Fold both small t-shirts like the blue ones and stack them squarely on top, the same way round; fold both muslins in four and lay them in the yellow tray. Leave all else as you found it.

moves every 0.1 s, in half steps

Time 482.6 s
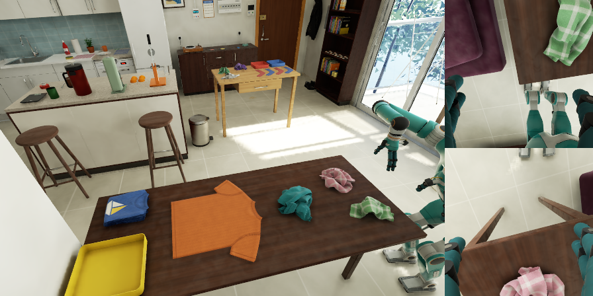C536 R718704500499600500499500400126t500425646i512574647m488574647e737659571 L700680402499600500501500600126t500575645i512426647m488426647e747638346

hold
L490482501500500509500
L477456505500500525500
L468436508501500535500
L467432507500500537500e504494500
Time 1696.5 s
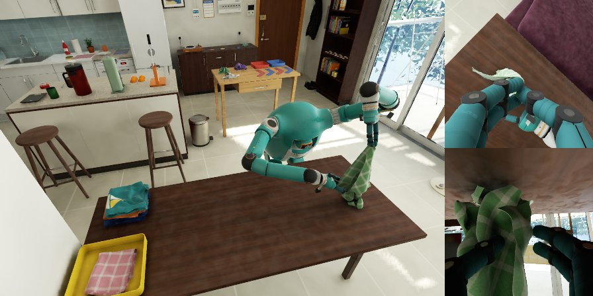C536 R646712463586547519479500598031t500475645i512524647m488524646e528687483 L660646459510588454434471431000t500506646i512498647m488497647e710628524

R492500498i500495500m500496500e495490502
R492500498t500505500i500495500m500496500e495490502
R492500498t500505500i500495500m500496500e494498503
R493502501t500505500i500495500m500496500
R496500500t500505500i500495500m500496500
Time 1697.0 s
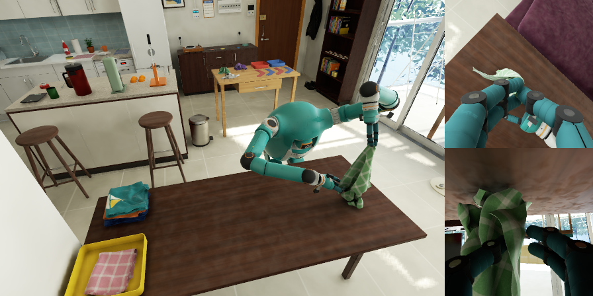C536 R644712463586547519479500598017t500483645i512516647m488518646e527686484 L660646459510588454434471431000t500506646i512498647m488497647e710628524

Rt500505500i500495500m500496500
Rt500505500i500495500m500496500
Rt500505500i500495500m500496500
Rt500505500i500495500m500496500
Rt500505500i500495500m500496500
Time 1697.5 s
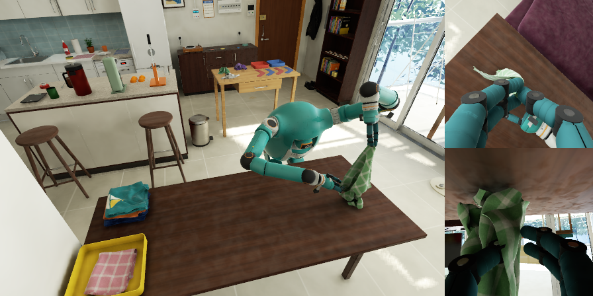C536 R644712462586547519479500598004t500490645i512509647m488512646e527686484 L660646459510588454434471431000t500506646i512498647m488497647e710628524

Rt500505500i500495500m500496500
Rt500505500i500495500m500495500
Rt500505500i500495500m500495500
Rt500505500i500494500m500495500
Rm500495500
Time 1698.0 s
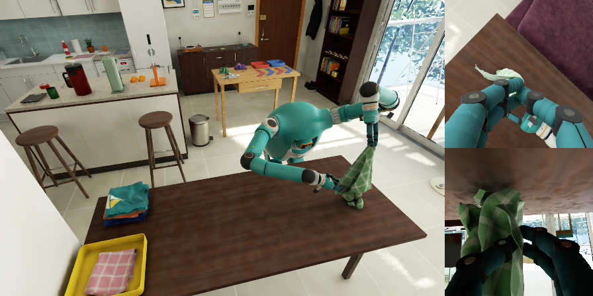C536 R644712462586547519479500598000t500494647i512506648m488507647e527686484 L660646459510588454434471431000t500506646i512498647m488497647e710628524

Rt500502499m500495500
Ri500496498m500494500
Rt500507497i500493497m500496498
Rt500512495i500489495m500494496
Rt500517492i500486493m500491494
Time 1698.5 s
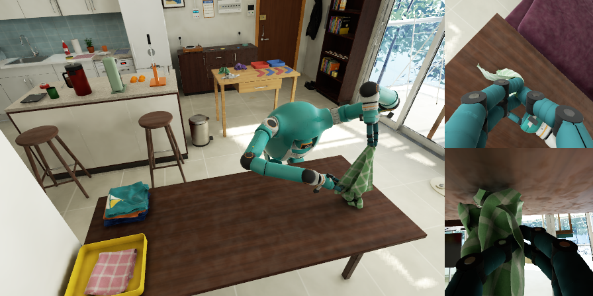C536 R644712462586547519479500598000t500495646i512505648m488505647e527686484 L660646459510588454434471431000t500506646i512498647m488497647e710628524

Rt500517492i500485493m500489495
Rm500489495
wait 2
R485488494493502508500 L504500500502496505500
R470476488488506514500 L512500500502492513500
R465468485486506517500 L514500499500490516500
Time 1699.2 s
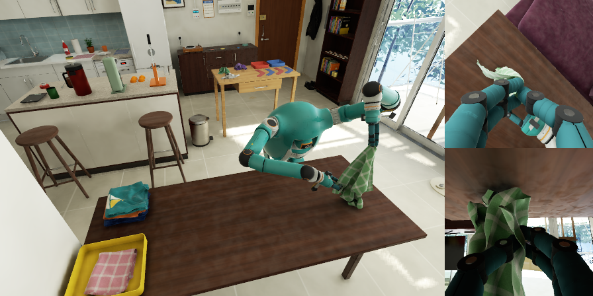C536 R640709461583553513482504598000t500495646i512505648m488505647e525682485 L661646459506589455439467428000t500506646i512498647m488497647e711628524

R467470486488506518500 L513502501500490516500
R465470485488506518500 L513502501501490514500
R464468487488506518500 L514502499500490516500
R464460487486506522500 L514502499499488518500
R463452484484508525500e496440511 L518502501500486521500
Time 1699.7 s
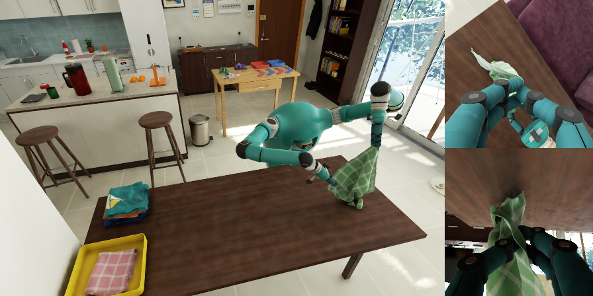C536 R630700457573569501486514598000t500496646i512504648m488505647e521670488 L665646459497589455452459422000t500506645i512497647m488497647e717631526

R462446481483508527500 L519502499499486522500
R462444481480508528500 L521502500501486523500
R467444484480508528500 L519502499501486523500
R471440486483510527500 L519502499502484522500
R474438486483510527500 L521502500502484522500
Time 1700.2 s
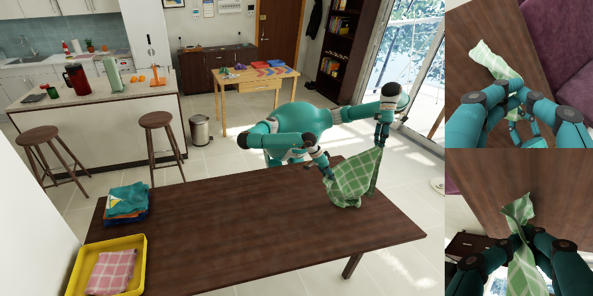C536 R621685452553583482489528595000t500496646i512504648m488506647e523656490 L670646459484588454473452417000t500506645i512497647m488497647e725635529

R476438485481508526500 L519502499499486522500
R483444489483506523500 L517502498498488520500
R489450491487506520500e530460500 L514502499500490516500
R492454493488506518500e529460502 L512502500501490514500
R492454493488506518500 L513502501501490514500
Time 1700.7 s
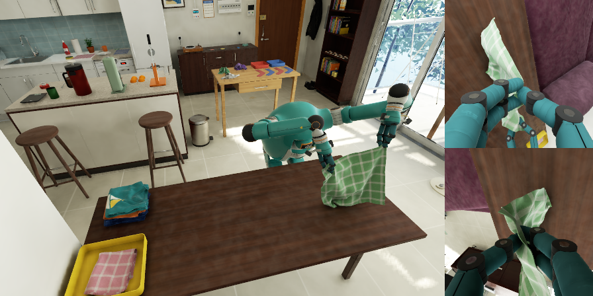C536 R616671449534588467488539591000t500496646i512504648m488506647e529646490 L674647459475584452491448415000t500506645i512497647m488497647e731638532

R492454493488506518500 L513502501500490516500
R493452492488506518500 L513502501500490516500
R497452494488506518500 L512502500500490516500
R501450494488506518500 L513500501501490514500
R503448495488506518500 L513502501499490513500
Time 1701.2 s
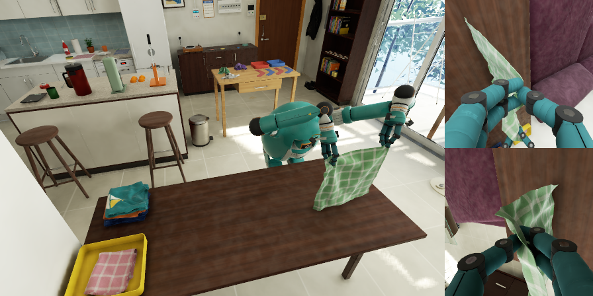C536 R615658447517588456485547587000t500496646i512504648m488506647e538637490 L677647459468580450506449414000t500506645i512497647m488497647e736641536

R503448495488506518500 L513502501499490515500
R503448495486506517500e539462512 L512502500500490516500
R503452495486506517500 L512502500501490514500
R499470497491504511500
hold
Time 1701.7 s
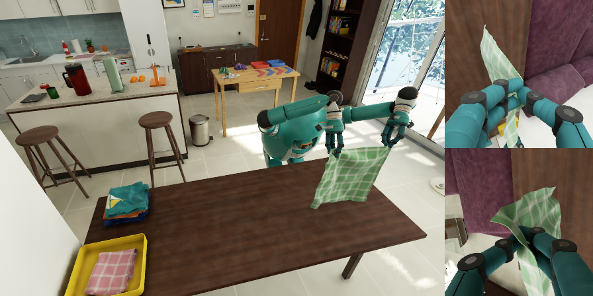C536 R615647445504585447483553583000t500496646i512503647m488506647e547629493 L680648459463577447518450415000t500506645i512497647m488497647e739644539

R498500499
L501500498
hold
hold
hold
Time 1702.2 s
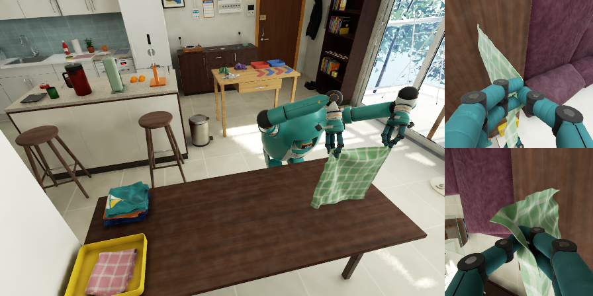C536 R615647445504585447483553583000t500496646i512503647m488506647e547629493 L680648458463577447517450415000t500506645i512497647m488497647e739644539

hold
hold
hold
hold
hold
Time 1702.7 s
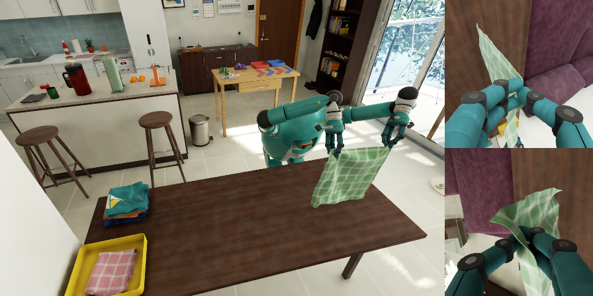C536 R615647445504585447483553583000t500496646i512503647m488506647e547629493 L680648458463577447517450415000t500506645i512497647m488497647e739644539

hold
hold
hold
hold
hold
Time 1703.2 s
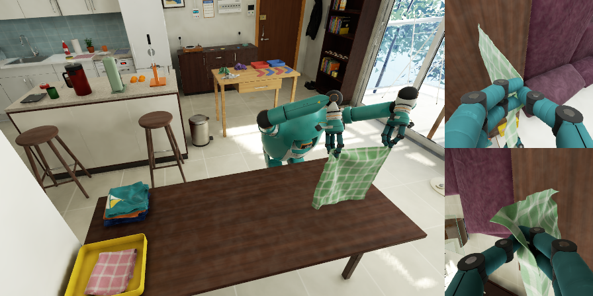C536 R615647445504585447483553583000t500496646i512503647m488506647e547629493 L680648458463577447517450415000t500506645i512497647m488497647e739644539

hold
hold
hold
hold
hold
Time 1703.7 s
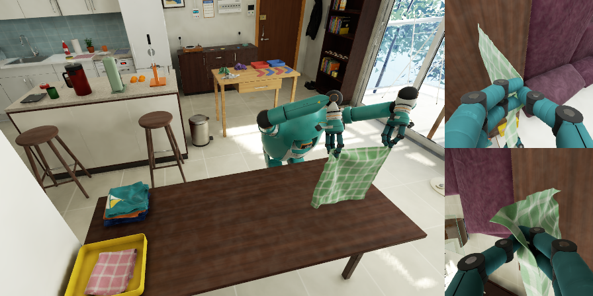C536 R615647445504585447483553583000t500496646i512503647m488506647e547629493 L680648458463577447517450415000t500506645i512497647m488497647e739644539

hold
hold
hold
hold
hold
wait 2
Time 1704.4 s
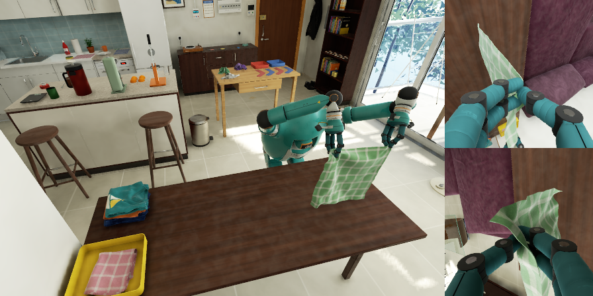C536 R615647445504585447483553583000t500496646i512503647m488506647e547629493 L680648458463577447517450415000t500506645i512497647m488497647e739644539

hold
hold
hold
hold
hold
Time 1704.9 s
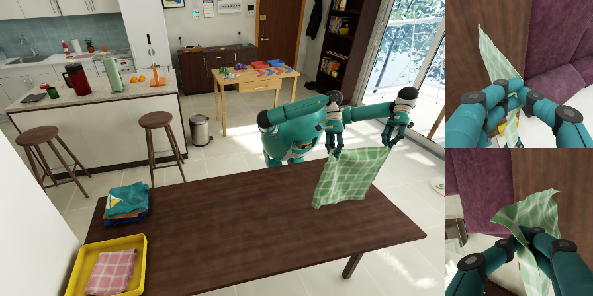C536 R615647445504585447483553583000t500496646i512503647m488506647e547629493 L680648458463577447517450415000t500506645i512497647m488497647e739644539

hold
hold
hold
R501504473498500499500 L503500474496498498500
R504508447496500500500 L507500449495498497500
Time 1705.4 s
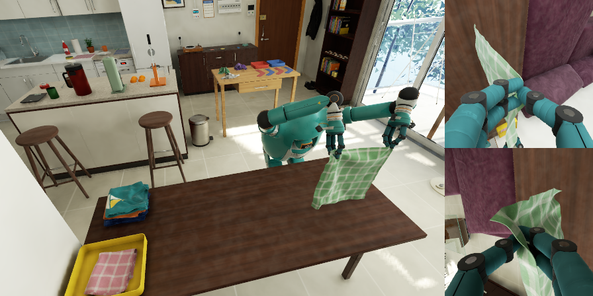C536 R615648442504584446483554583000t500496646i512503647m488506647e548630492 L680647455465576445518448416000t500506645i512497647m488497647e739644538

R505510437494498499500 L507502438493498496500e478494474
R505510437494498499500 L509502439492498493500
R502508439494500499500 L508498440492496493500
R503508440493500496500 L508500440491496495500
R504510438493500496500 L509502439491498495500
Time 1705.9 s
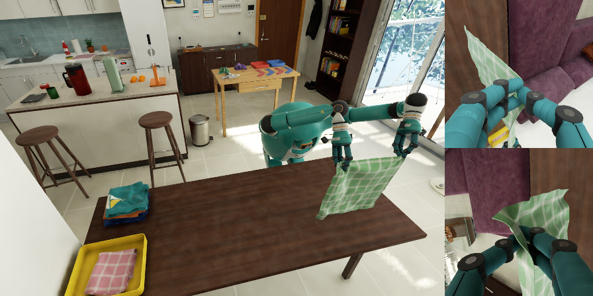C536 R617650425507581442484558580000t500496646i512503647m488506647e552634489 L682648438469574440517442420000t500506645i512497647m488497647e732643530

R503510445e516508493 L508504445494498494500
R497524476502498501500e503506495 L501516478499498497500
R491536509506498501500 L495532513506498501500
R488544525508500502500 L493542530510498503500
R487544527510500503500 L491542534511500501500
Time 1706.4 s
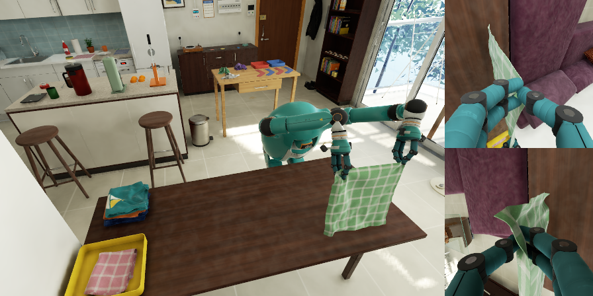C536 R615658423506583445482555582000t500496646i512503647m488506647e551637487 L682655437470576442517445418000t500506645i512497647m488497647e731645528

R489544528511500501500 L491542536511500501500
R491540534511500501500 L492540539511498501500
R493538537511500501500 L493540542511498501500
R493538537511500501500 L493540542512500500500
R491538536510502503500 L493540542512500500500
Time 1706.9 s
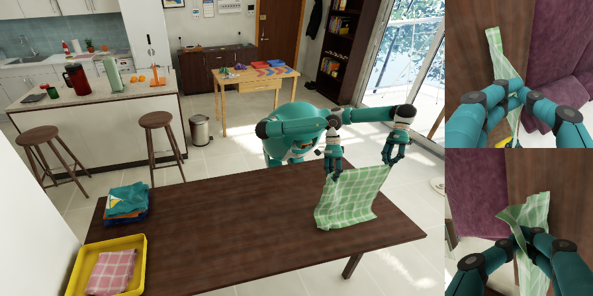C536 R613669432505588453482547586000t500496646i512503647m488506647e545640487 L679666448470581450518453414000t500506645i512497647m488497647e737649532

R491538536510500503500e480506503 L491540541509500500500
R493538537511500501500e482504504 L491540541509500500500
R492538539511500501500 L491540541511500501500
R491540536510500503500 L494540540512498500500
R491538536511500501500 L492538539512498500500
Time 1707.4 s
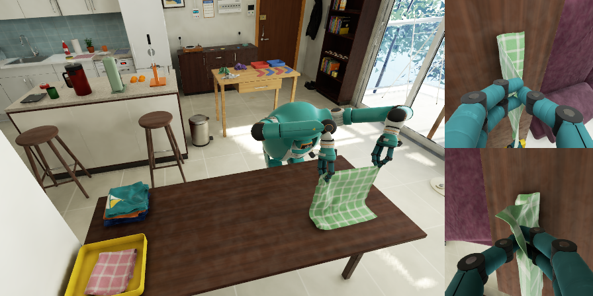C536 R611680443503592461481539590000t500496646i512503647m488506647e540643487 L677677459471585457519461410000t500506645i512497647m488497647e741651537

R493538537511500501500 L491540541509500500500
R492538539510500503500 L491540541509500500500e513502518
R492540539510500503500 L494538540512500500500
R491542536509500500500 L492538539512500500500
R491540536509500500500 L490542538510500499500
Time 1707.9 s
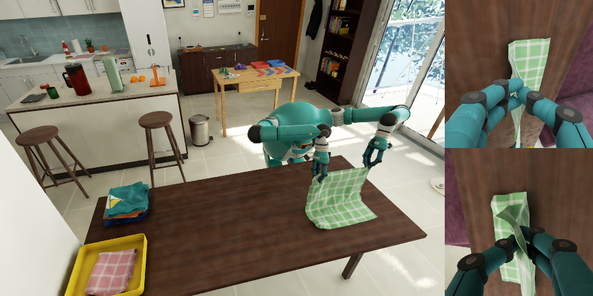C536 R608691453501595468480531593000t500495646i512503647m488506647e536646487 L675688470471589464519469407000t500506645i512497647m488497647e745653541

R492540539511500501500 L492542539509500500500
R492540539510500503500 L492540539511498501500
R494538536510500503500e493506501 L494536536512498500500
R496524520 L497522521
L498508508
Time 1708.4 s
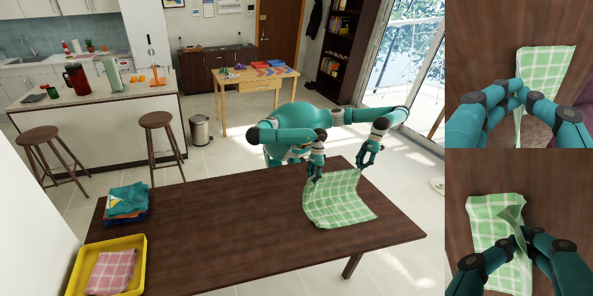C536 R607699461500597475480525595000t500495646i512503647m488506647e533648487 L673696478471591470520476405000t500506645i512497647m488497647e747655543

R500500500
L500500500
hold
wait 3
R494512515503500499500 L495512513503500499500
R489526528504500500500 L489526528505500498500
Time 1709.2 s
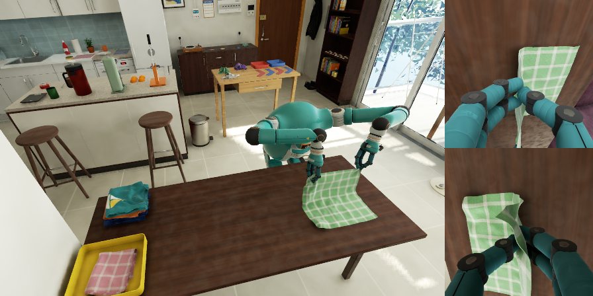C536 R606701463500597476480523595000t500495646i512503647m488506647e533649487 L672698480472592472520477405000t500506645i512497647m488497647e747655543

R485532535506500501500 L487532536507500499500
R486530533506500501500 L487532536507500499500
R486530533506500501500 L488532534505500498500
R486530533506500501500 L488532534505500498500
R486532533506500501500 L488532534507500499500
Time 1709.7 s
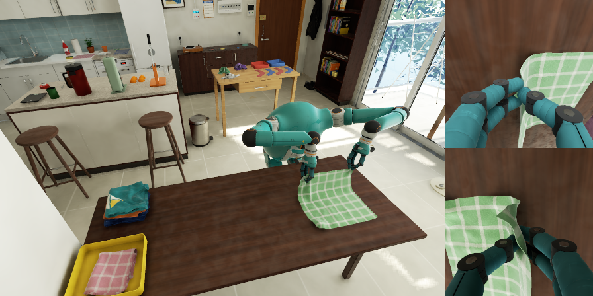C536 R602709472499598481480518596000t500495646i512503647m488505647e529652488 L669707490473593477520482404000t500506645i512497647m488497647e748657544

R488532534506500501500 L488532534507498499500e503498504
R487532536508500502500 L489534537507498499500
R487532536508500502500e492506502 L490534538508500498500
R489534537508500502500e493508501 L490538538508500498500
R489534537508500502500e493508501 L488538539508500498500
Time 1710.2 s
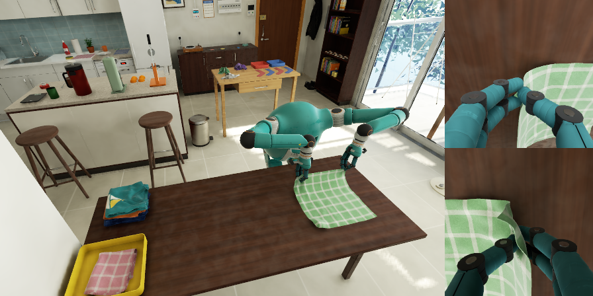C536 R599718482497599488479511597000t500495646i512503647m488505647e526654488 L666716500474595483520488403000t500506646i512497647m488497647e748658544

R488534539509500500500 L489538540510500499500
R489532537509500500500 L490538538510500499500
R492530532508500502500 L492538535508500498500
R494530527508500502500 L494536528508500498500
R494528524506500501500 L494536527508500498500
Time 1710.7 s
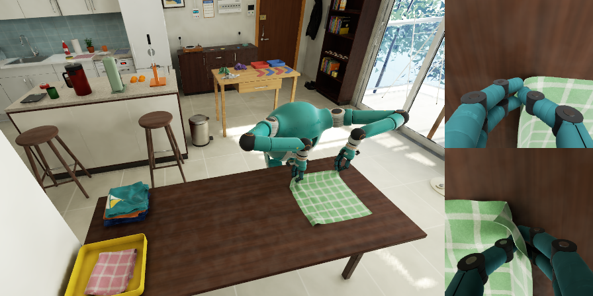C536 R597727491496600495479504598000t500495646i512503647m488505647e526658488 L663727509475596491520496402000t500506646i512497647m488498647e748661542

R495526522506500501500 L495534525506500497500
R497516514 L498522517
L499508506503500499500
L502500501
hold
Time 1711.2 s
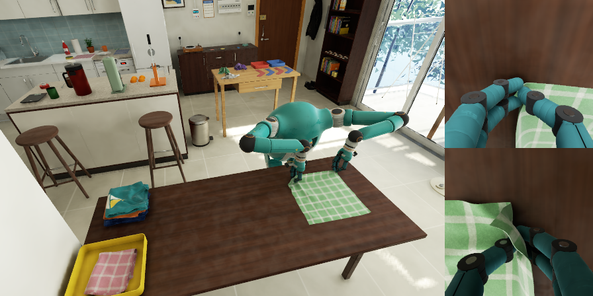C536 R596730494495600497479502598000t500495646i512503647m488505647e526659487 L663730512476597493520498402000t500506646i512497647m488498647e747664540

hold
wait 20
R498500504502500501500t500513493i500490495m500491495 L499500502501500498500t500488494i500510495m500509495
R496500507t500502497i500500498m500500498 Lt500498497i500500497m500499498
R495500509t500490498i500511499m500509499 L501498503500500496500t500509499i500489499m500488499
R495500509t500486499i500515500m500512500 L500496504t500513500i500485500m500485500
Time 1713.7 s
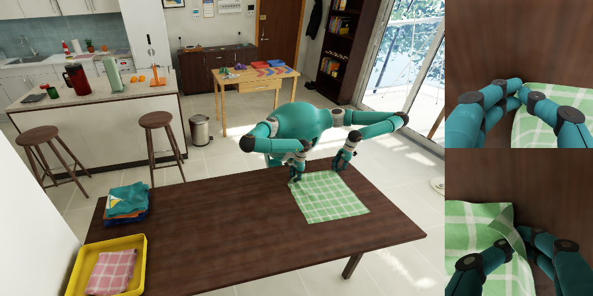C536 R595730495495600498479501598000t500493645i512505646m488507646e525659487 L663730512478597494520498402000t500507644i512494646m488495646e747663539

R497500510503500499500t500485500i500515500m500513500 L498496504500500496500t500514501i500485500m500485501
R497500510t500492501i500509501m500507501 Lt500508501i500492501m500492501
R495500513503500499500i500503500 L499494502502500496500t500502500i500497500
R493500517503500499500 L501490503501500494500
R489498519503500499500t500501500 L501486503501500494500
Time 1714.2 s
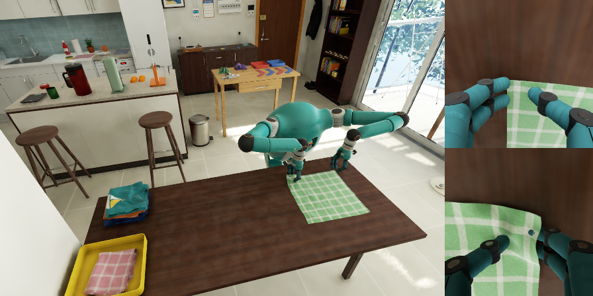C536 R594730498495600500479499598021t500480646i512519647m488519647e524659488 L663729513482598494520498402021t500519645i512482647m488482647e745662537

R489498519504500500500 L499486502501500494500
R491500520504500500500 L500488500501500494500
R493496517503500499500 L501486498501500494500
R494478506500500496500 L500472491500500491500
R498458495498500495500e483474518 L501458482501498487500e478470481
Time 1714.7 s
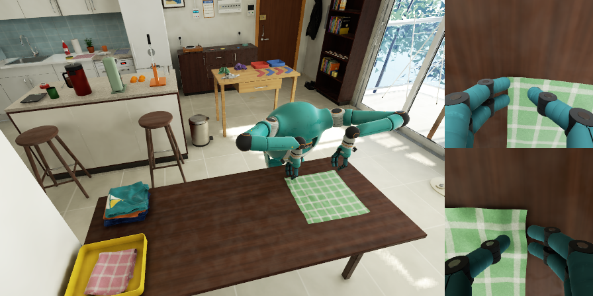C536 R592728503497600502479497598021t500481646i512518647m488519647e521658490 L663724513488599495520498402020t500519645i512482647m488482647e742659535

R501450489498500495500e488470518 L500450475501498485500e473464478
R504450484497500496500 L502452471501500487500
R505458457495500497500 L502462455500500491500
R510464428 L502472437498500495500
R512468413496500500500 L503478429
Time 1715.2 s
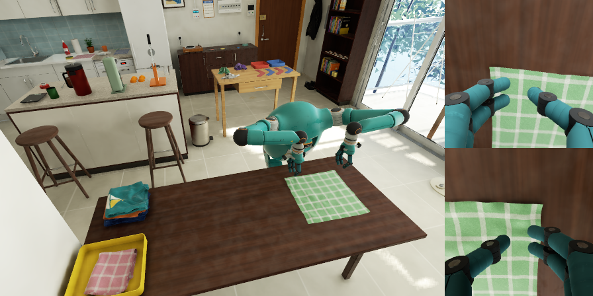C536 R593716493500600499479501598020t500481646i512518647m488519647e519654493 L664713502498600495521496402020t500519645i512482647m488482647e736653529

R512470413496500500500 L505478425499500497500
R511470414494500499500e516492493 L504478427497500496500
R512470413494500499500 L501478428e475490479
R512468413494500499500 L503476429496500498500
R510472419496500500500 L504478431496500498500
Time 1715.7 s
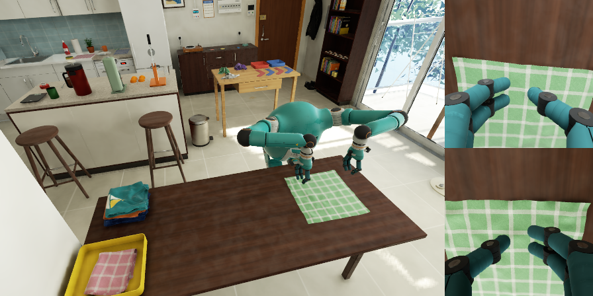C536 R597707469501600495479505598020t500481646i512518647m488519647e524652490 L665707482500600494520494402020t500519645i512482647m488482647e730652523

R505484450 L503488458
R502494483 L501496485498500499500
R500498500
hold
R500504500t500496500i500504500m500504500 L500504500t500505500i500496500m500496500
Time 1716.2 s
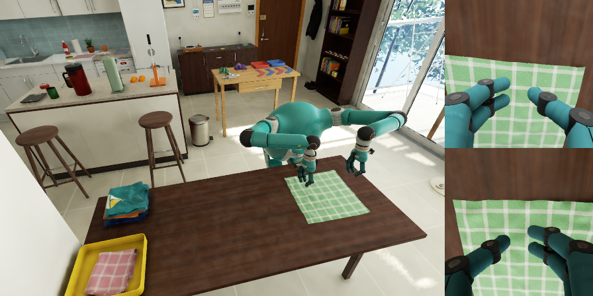C536 R597705463501600494479506598020t500481646i512518647m488518647e526653489 L665705477501600493520493402020t500519645i512482647m488482647e728652521

R497520501t500487500i500512500m500512500 L496520500503500499500t500513500i500487500m500487500
R495540502504502500500i500512500 L493538501504500500500i500488500m500488500
R496548500506502501500 L493548501506502501500
R497548501506502501500 L494550499506502501500
R496548503e500516496 L494548499506500501500
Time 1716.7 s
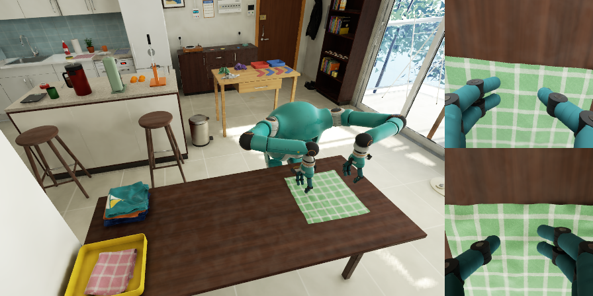C536 R597714463501600497480503598045t500468646i512530647m488530647e525657488 L664715477501600497519497402045t500532645i512470647m488470647e727657519

R495550502504500500500e499512497 L493548501504500502500
R495548502506500501500 L491548500504502502500
R496544500506502501500 L494544499506502501500
R497528501 L496528498
hold
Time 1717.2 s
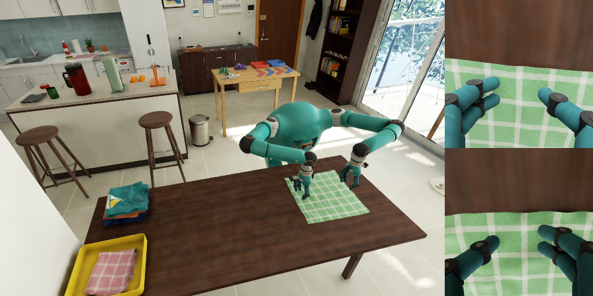C536 R596725464500600502481498598045t500468646i512531647m488530647e526661487 L662726477500600502519502402046t500532645i512469647m488469647e725663516

hold
hold
R501514498 L500514500
R501528498 L500528500
R500536500 L500536500
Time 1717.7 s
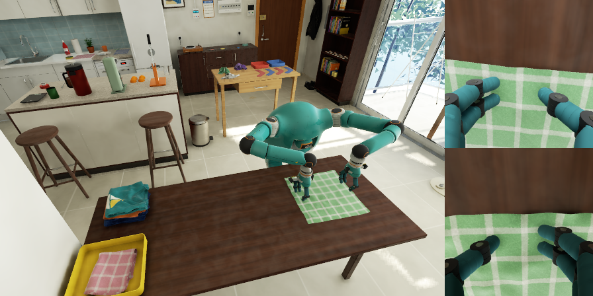C536 R596728464500600502481498598045t500468646i512531647m488530647e526662486 L662729477500600502519502402046t500532645i512469647m488469647e726664516

R499532502 L500534500
R497520501 L500522500
hold
Rm500501500
hold
R500506500 L500506500t500500501
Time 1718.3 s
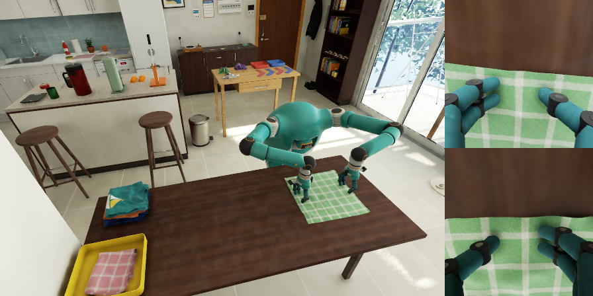C536 R596732464500600501481499598045t500468645i512531646m488531647e525664486 L662732477500600501519501402045t500532645i512469646m488469647e726666515

R497496501 L501496498e500490500
R496486503i500501500 L501486498i500499500
R496486503 L500486496
R498496504 L500496496
R499510502 L500510496
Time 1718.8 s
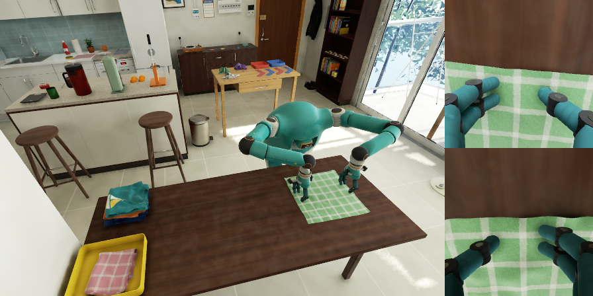C536 R595730464500600501481499598046t500468646i512531646m488531647e525663487 L662731476500600502519502402046t500532646i512469647m488469647e725665515

R499520502 L501520498
R499516502 L500516500
Lt500501500
R500508500
Ri500500501
Rt500504500i500496500m500496500 Lt500496500i500504500m500504500
Rt500505500i500495500m500495500 Lt500495500i500505500m500505500
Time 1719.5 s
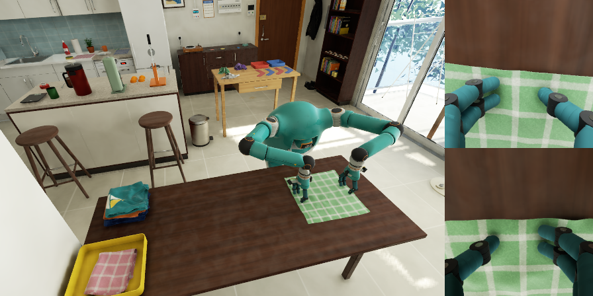C536 R595732464500600501481499598045t500468646i512530646m488530646e525663487 L662732476500600501519501402044t500532645i512470646m488470647e725666515

hold
Rt500505500i500495500m500495500 Lt500495500i500505500m500505500
Rt500505500i500495500m500495500 Lt500495500i500505500m500505500
Rt500505500 Lt500495500m500505500
Rt500505500i500496500m500496500 Lt500495500i500504500m500505500
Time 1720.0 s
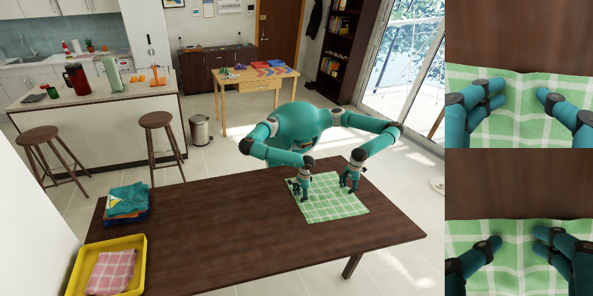C536 R595732464500600501481499598035t500471646i512524646m488523646e525663487 L662732475500600500519500402035t500529646i512477646m488477647e725666515

Rt500506500i500496500m500496500 Lt500494500i500504500m500505500
Ri500496500m500496500 Li500504500m500505500
Rt500506499i500496500m500496500 Lt500494499i500504500m500505500
Rt500506499i500496500m500496500 Lt500494499i500504500m500505500
Ri500496500m500496500 Li500504500m500505500
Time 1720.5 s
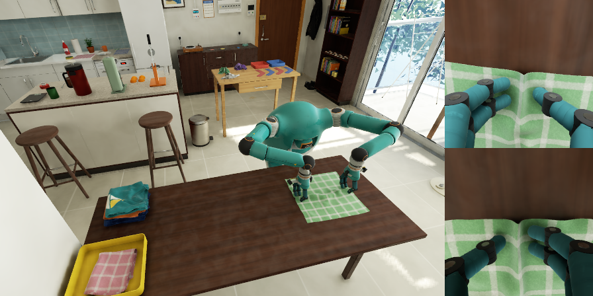C536 R595732464500600501481499598025t500476645i512518646m488518646e525663487 L662732476500600500519501402024t500525645i512482646m488484646e725666515

Rt500505500i500496500m500496500 Lt500495500i500504500m500505500
Rt500504500i500496500m500496500 Lt500495500i500504500m500505500
Rt500504500i500496500m500496500 Li500504500m500505500
Rt500505500i500496500m500496500 Lt500495500i500504500m500505500
Ri500496500m500496500 Lt500495500i500504500m500505500
